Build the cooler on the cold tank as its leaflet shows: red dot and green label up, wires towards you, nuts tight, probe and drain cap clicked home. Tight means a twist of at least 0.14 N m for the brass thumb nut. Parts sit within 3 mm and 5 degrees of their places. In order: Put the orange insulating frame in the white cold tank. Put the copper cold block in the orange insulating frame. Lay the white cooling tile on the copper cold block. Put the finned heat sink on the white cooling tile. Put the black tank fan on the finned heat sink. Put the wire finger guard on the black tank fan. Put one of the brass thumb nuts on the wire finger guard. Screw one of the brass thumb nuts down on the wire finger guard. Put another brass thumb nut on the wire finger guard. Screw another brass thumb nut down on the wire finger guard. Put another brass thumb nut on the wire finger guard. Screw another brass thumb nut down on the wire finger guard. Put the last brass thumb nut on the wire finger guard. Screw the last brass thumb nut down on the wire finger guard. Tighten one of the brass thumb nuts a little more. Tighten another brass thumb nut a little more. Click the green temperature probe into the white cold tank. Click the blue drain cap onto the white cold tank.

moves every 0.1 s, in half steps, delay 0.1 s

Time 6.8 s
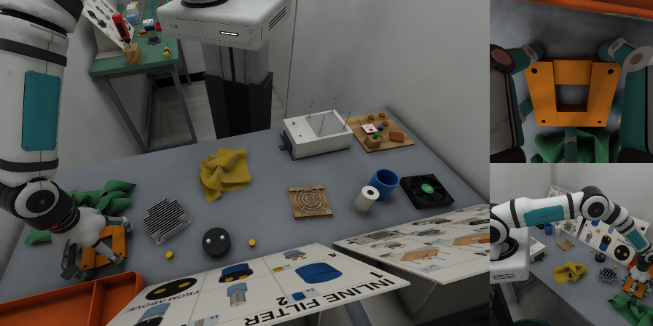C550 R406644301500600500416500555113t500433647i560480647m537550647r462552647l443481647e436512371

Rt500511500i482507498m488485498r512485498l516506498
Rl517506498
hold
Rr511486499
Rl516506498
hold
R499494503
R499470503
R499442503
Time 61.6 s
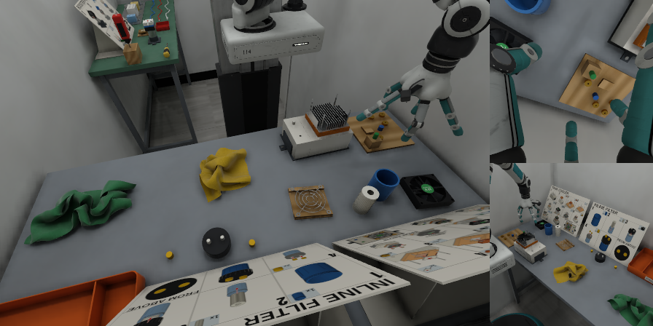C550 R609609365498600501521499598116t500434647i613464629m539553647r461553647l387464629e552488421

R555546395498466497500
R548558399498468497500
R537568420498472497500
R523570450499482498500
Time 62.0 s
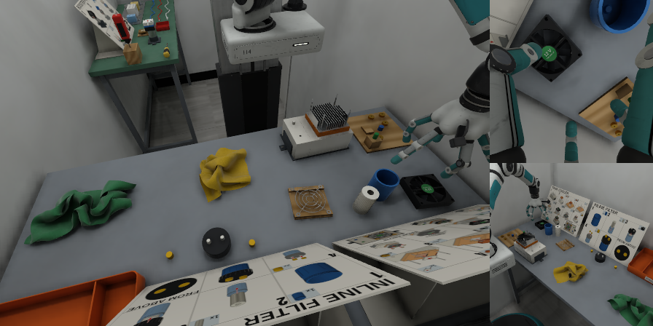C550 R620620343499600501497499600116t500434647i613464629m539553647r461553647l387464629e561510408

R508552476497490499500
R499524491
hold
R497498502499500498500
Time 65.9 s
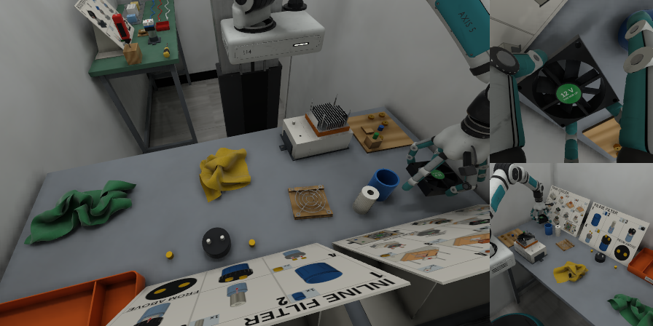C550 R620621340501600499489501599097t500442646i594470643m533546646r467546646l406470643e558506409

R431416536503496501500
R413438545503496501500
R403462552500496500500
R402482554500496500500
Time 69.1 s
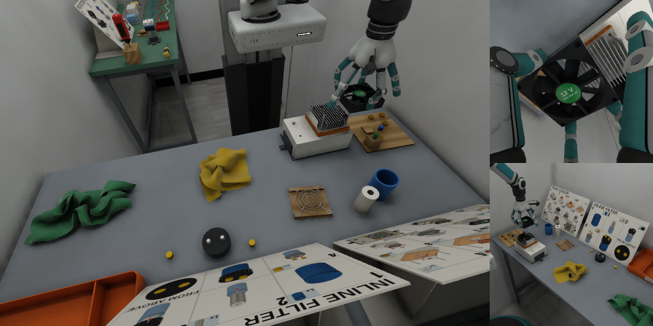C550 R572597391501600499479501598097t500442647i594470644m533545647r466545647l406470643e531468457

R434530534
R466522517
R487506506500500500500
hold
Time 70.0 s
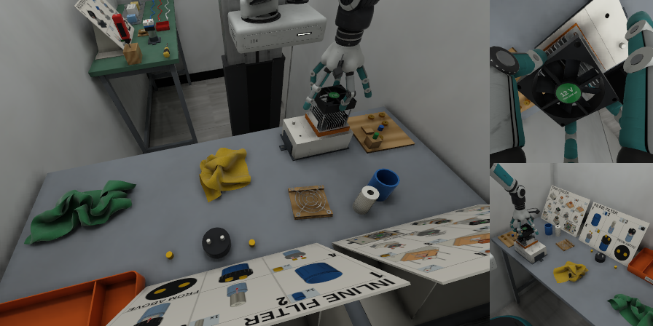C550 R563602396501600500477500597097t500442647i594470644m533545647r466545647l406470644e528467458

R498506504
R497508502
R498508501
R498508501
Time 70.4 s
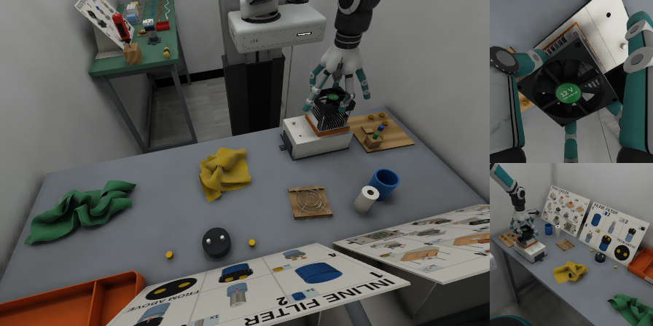C550 R563604396500600500477500597098t500442647i594470644m533545647r466545647l406470644e529467457

hold
hold
hold
R497516502
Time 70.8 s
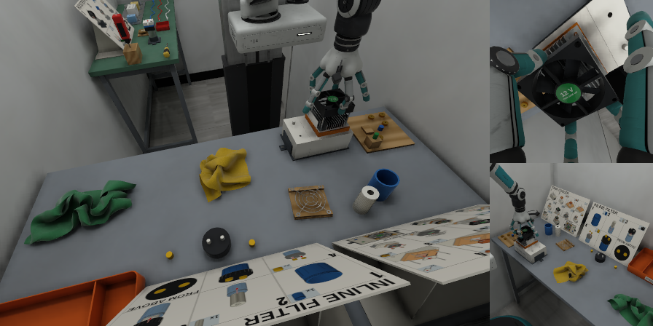C550 R563605396500600500477500597098t500442647i594470644m533545647r466545647l406470644e529468457

R497534502
R497532499
R497520499
R498508501
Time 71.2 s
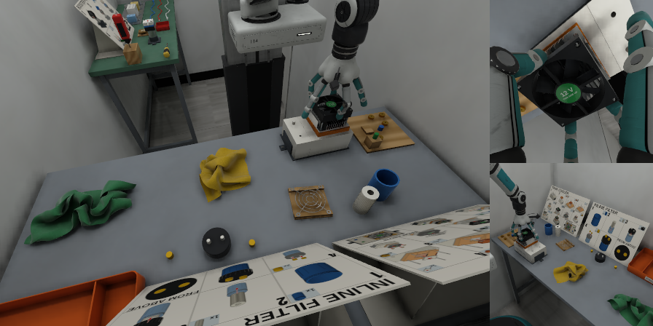C550 R563611396500600500477500597098t500442647i594470644m533545647r466545647l406470644e532470453

hold
R498498501
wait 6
R498500501t500506500m500495500r500497500
Rt500499500m500500501r500500501
Rm500501500r499500500
Rm501500500r499500500
Rt500499500m501500500r499500500
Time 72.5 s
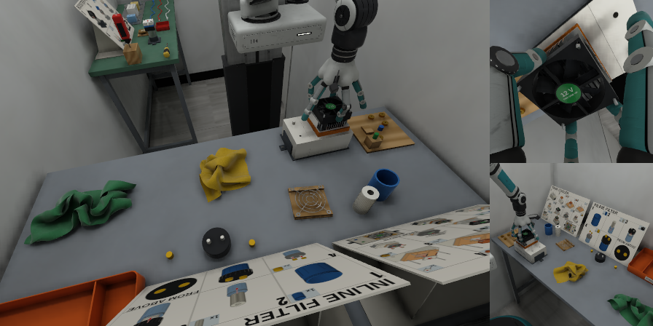C550 R563612396500600500477500597101t500440647i594470644m534547647r466546647l406470644e532470452

Rm501501500r499501500
Rt500496500m503503500r497503500
Rt500497500
Rt500499500i503499498l497499498
Ri510497493l490497493
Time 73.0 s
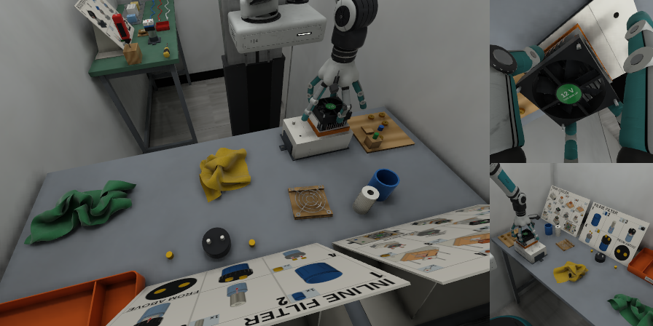C550 R563612396501600500477500597107t500437647i595470643m536549647r463549647l405470643e532470452

R497488502i514495490r500501499l486495490
R497468502i513495490l487495490
R496454493500504500500t500504500i511496491m498498499r502499499l489496491
R491452478500510500500t500507500m496495500r504496500
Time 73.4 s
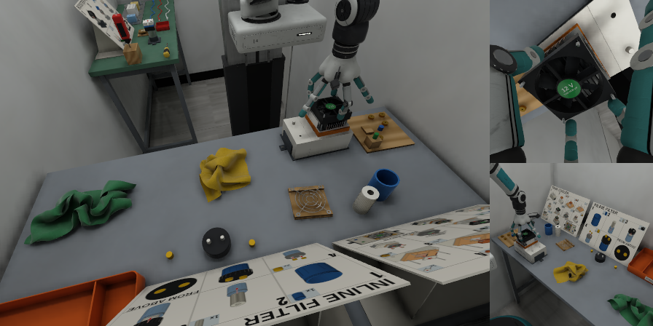C550 R563607395501600500478501597106t500438647i609464633m536549647r464549647l391464633e530468455

R486462455500520500500t500510500m494493500r505493500
R482478433500532500500t500511500m494492500r506491500
R478490419500542500500t500511500m493491500r507491500
R477496415500548500500t500511497m493490497r507491498
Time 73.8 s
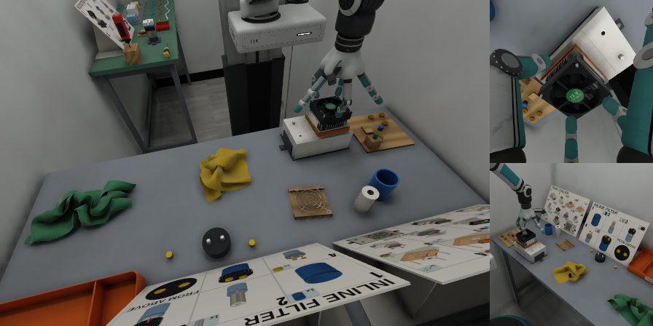C550 R559601382501600500499500600083t500451647i612463630m529541647r470541647l388463630e529470451

R477498415500550500500t500511493m493490493r507490494
R477500415500552500500t500511490m493491490r507491491
R477502415500556500500t500510489m494492489r506492489
R476506416498556501500t500510492m494492492r506492491
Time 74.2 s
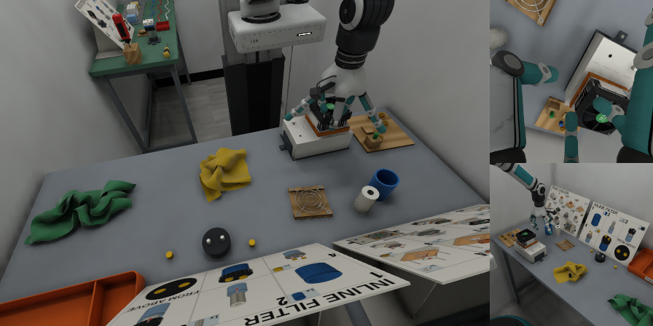C550 R555602364501600500538499593053t500466636i612463630m520528637r479529638l388463630e529476440

R477514418498556501500t500507497i501500499m501501500r499500500l499500499
R478524419498558501500t500501502i499500500m498497500r502497500l501500500
R481536425500556500500t500492506i501500499m499498499r500500499l499500499
R481548432500554500500t500495500m498498497r502498497
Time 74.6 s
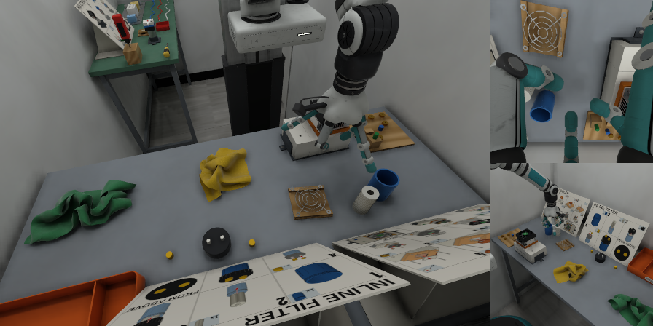C550 R550607346500600501572500569046t500469636i609464632m518525634r481525635l391464632e529486427

R483558442497554499500t500501497m499499498r501498498
R486568455497552499500t500506496m498498499r502497499
R491576468498546501500r502497500
R493578478498540501500m499498500
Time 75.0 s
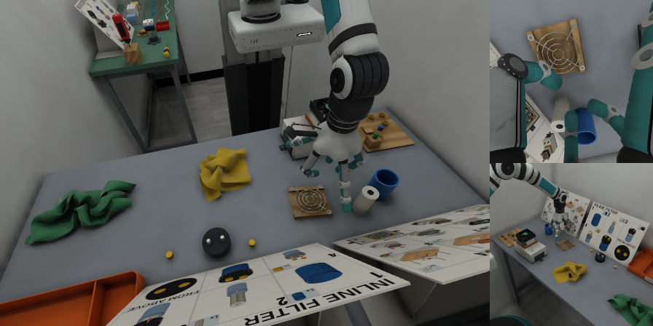C550 R548622336500600501593500537040t500471633i611464631m516523632r483523633l389464631e529498416

R494568487497532499500r501499500
R495552496497520499500t500502500i503499497l497499497
R496534500
R498514501500502500500
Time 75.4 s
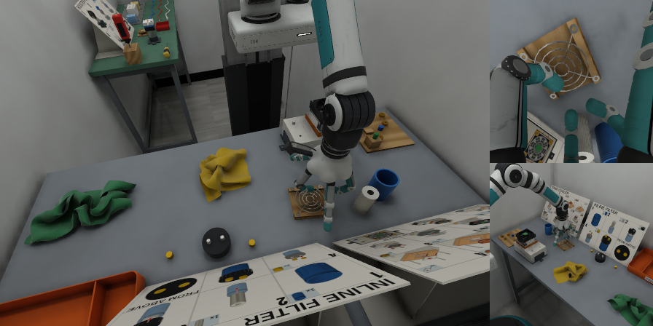C550 R547634334500600500598500522038t500473633i611464631m516522632r484522633l389464631e530506411

hold
hold
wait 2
R502516496499518498500
R508532490499532498500
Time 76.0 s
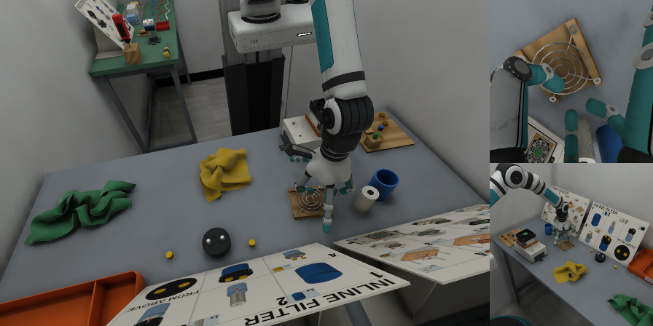C550 R547634334500600500598500520037t500474633i611464631m516522632r484522633l389464631e530507410

R507538493500524500500
R503534498
R498526501
R497518502t500502500i501499499m499499500r501498500l499499498
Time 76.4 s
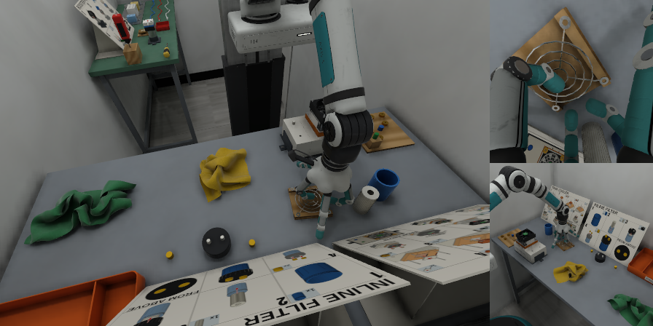C550 R549642332500600500600500506037t500474633i611464631m516522632r484522633l389464631e531513407

Rt500505500m497496500r503496500
Rt500508500m495493500r505493500
Rt500504500i501500499m494492500r503496500
Rt500500499m500499499r501499499
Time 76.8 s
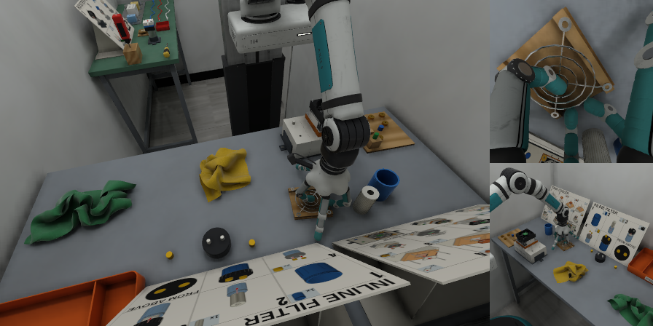C550 R549644332500600500600500506029t500478633i612463630m513519633r486518634l391464633e531514407

Rt500502497i499501501m500498497r501498497l497500498
Rt500503497i496501503m500498497l501501501
Ri495502504l503501503
Ri495502504l505502504
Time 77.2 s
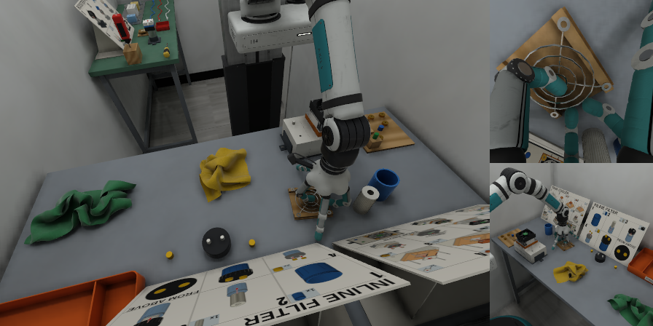C550 R549644332500600500600500506028t500478632i607465634m513518632r487518632l391465633e531514407

Ri498501502l505502504
hold
R498494501
R499466503i500500499l499499499
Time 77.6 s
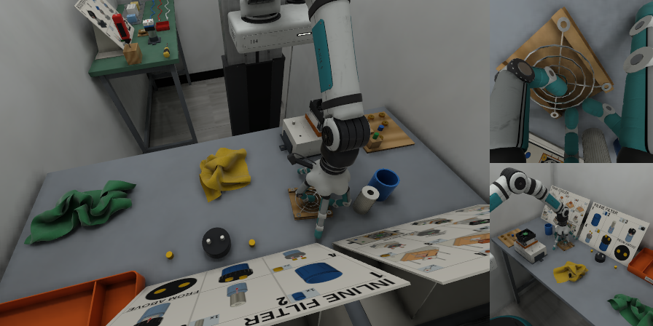C550 R549644332500600500600500506028t500478632i602467638m513518632r487518632l399468639e531514407

R500430507
R502398518499496498500
R506386532500494500500
R513388551500494500500
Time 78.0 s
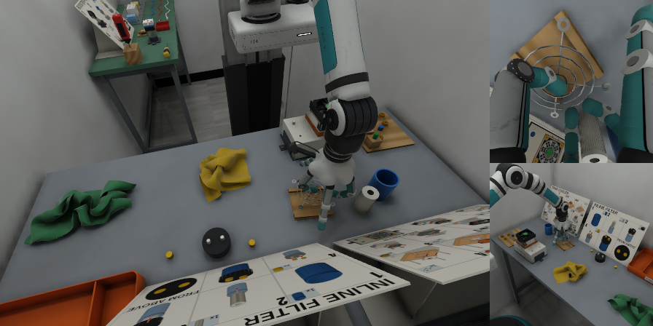C550 R549628334500600499600500508028t500478632i598468641m513518632r487518632l400467640e530500415

R520398570500494500500
R526416587502494499500
R529432600503492501500r500498500
R533450609503492501500
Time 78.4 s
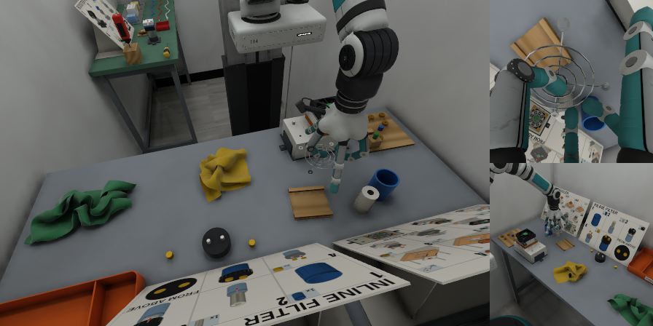C550 R554608350501600499599500512028t500478632i597468642m513518632r487518632l400467640e531482431

R535462615501492502500
R534472618500492500500
R535480620502492499500
R535492620502494499500
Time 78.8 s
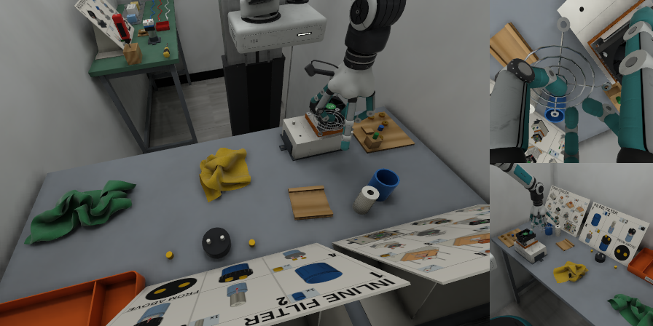C550 R562601374500600498598500518028t500478632i597468642m513518632r487518632l400467640e531471448

R533506614503496501500
R523526585503496501500m500497499r499497499
R513540551
R505530523502498499500
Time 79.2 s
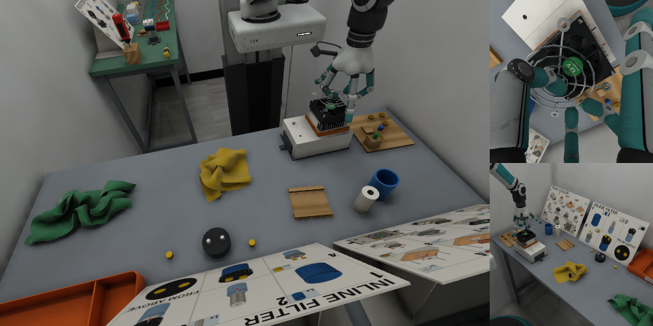C550 R569604394499600499598501522028t500478632i597468642m513518632r487518632l400467640e532469455

R500510507
hold
hold
R499500503499500498500
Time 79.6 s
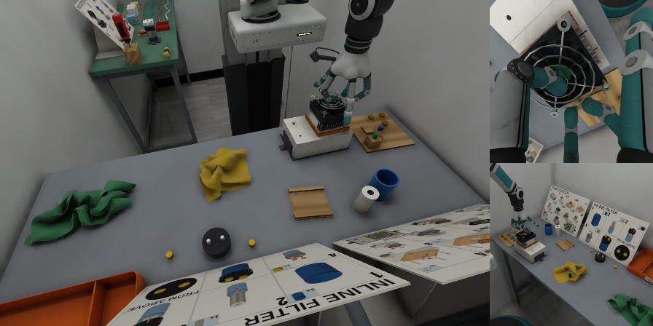C550 R570607396500600499597500522028t500478632i597468642m513518632r487517632l400467640e533469455

hold
R499502503499500498500
R497502502499500498500
R497506502
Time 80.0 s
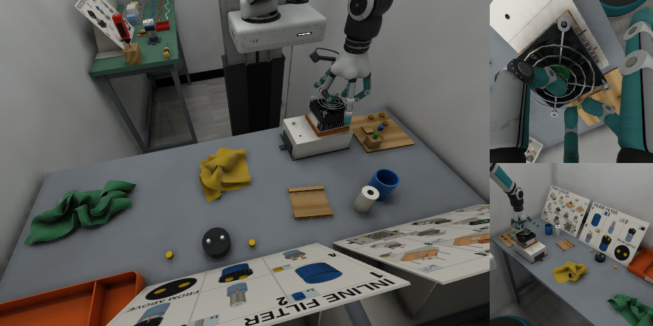C550 R570607396501600499597500522028t500478632i597468642m513518632r487517632l400467640e533469455

R498510501
R498512501
R498510501m501497499
R497506502
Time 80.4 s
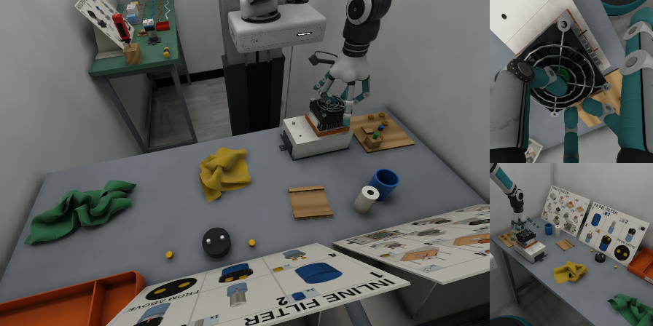C550 R570610396501600499597499522028t500478632i597468642m513518632r487517632l400467640e534470453

hold
hold
Rt500502499i502499498m501499499r499499499l499500499
Rt500501500i501500500m499500500r500500501l499500500
Rt500499500m500501500r500501500
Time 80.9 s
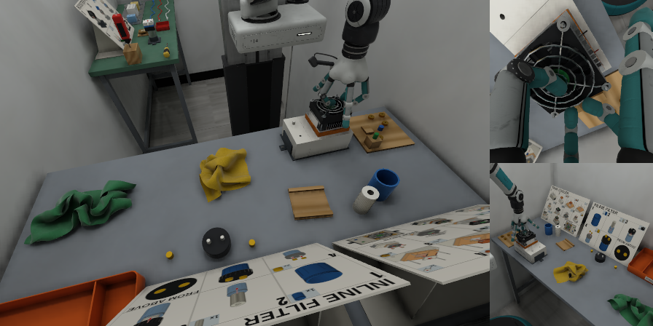C550 R570610396501600499597499522028t500478632i596469643m513518632r487518632l402468641e534470453

Rm501501500r499501500
Rt500498500
Rt500498500m502502500r498502500
R498498501t500497500i501499499m502502500r498503500
Ri505498496l495498497
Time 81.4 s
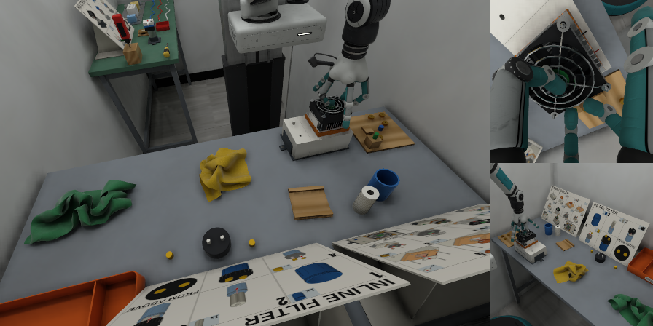C550 R570611396501600499597499522033t500475632i598468641m514520632r485520632l400467640e534470453

Ri506498495l494498496
Ri505498497
R507484507500504500500t500504501i512496490m498498501r502497501l491497492
R526462515500512500500t500505501m497497501
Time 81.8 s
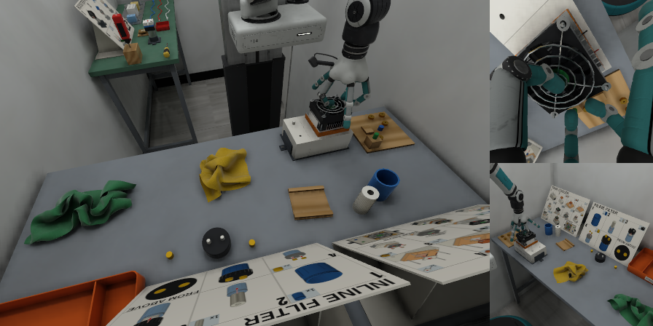C550 R571610397501600499598499521035t500475632i605466636m515520632r485521632l393465635e534470454

R554456530499526498500r503496500
R587472545502544499500t500504497i501500499m497496497r503496497l499500499
R608494555502560499500t500501500i501500499m499499500r501499500l499500499
R614512558502570499500
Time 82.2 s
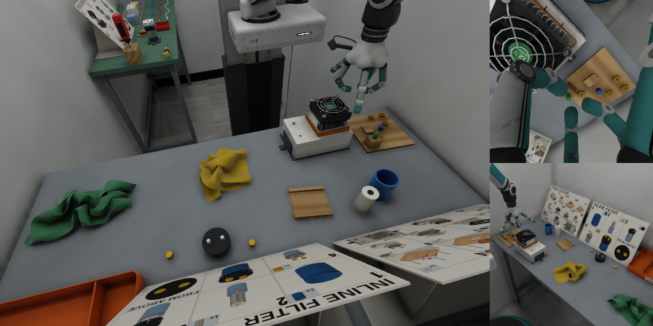C550 R588604405500600498600499491024t500480631i612464630m512517631r488517632l388464630e539469459

R608532555502574499500
R594560548502574499500
R573588537502570499500
R549610526502566496500
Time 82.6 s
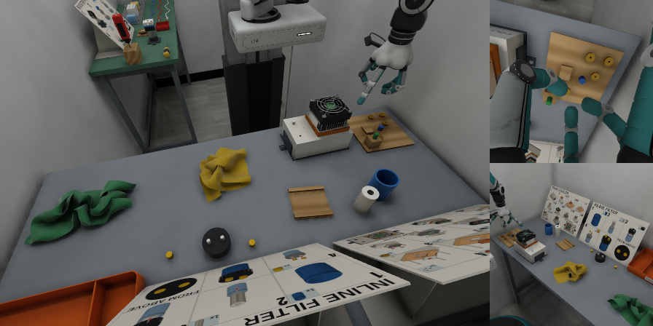C550 R609616414499600499581500442026t500479633i613464629m512517633r487517633l387463629e554477456

R528612515501556497500
R511596507501538497500
R502562503501520497500
R497526502499508498500
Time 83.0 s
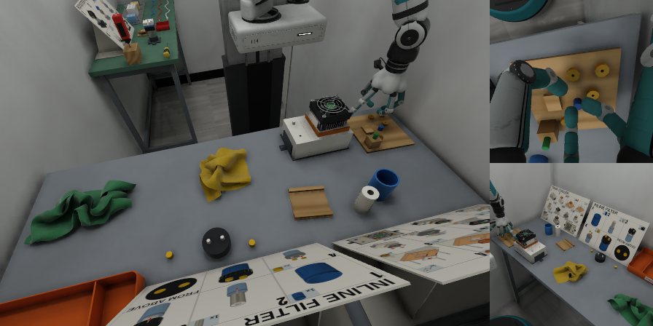C550 R613636416500600500560500420026t500479633i613464629m512517633r487517633l387463629e566488449

R497504502
hold
hold
R501520509502500499500
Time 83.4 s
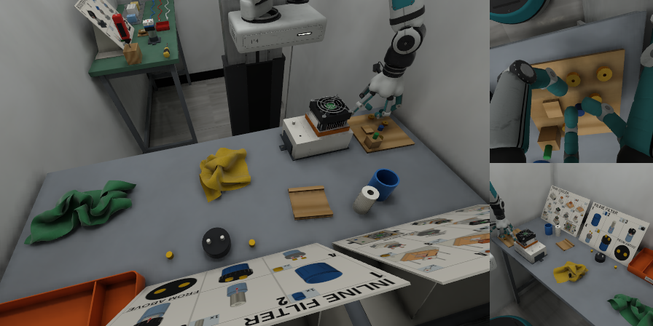C550 R613636416500600499560500420026t500479633i613464629m512517633r487517633l387463629e566489449

R502540515
R501542513
R500530504t500502500m499498500r501498500
R498514501t500505500m497495500r503496500
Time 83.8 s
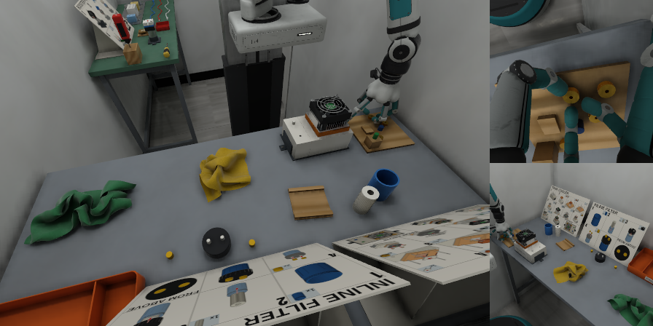C550 R614644418500600500560500420025t500480633i613464629m512517633r487517633l387463629e570494447

R497504502t500505500r503496500
Rt500505500m497495500r503495500
Rt500501499m499499499r501499499
Rt500501498i497501503m499498498r501498498l504501503
